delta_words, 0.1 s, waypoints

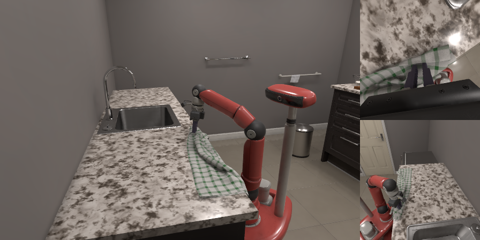R 68 481 1209, -12 99 3, 27 0 96, 14. Camera 1415, -1 33 94, 100 3 0

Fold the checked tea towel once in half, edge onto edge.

R down 2 tipaway 0
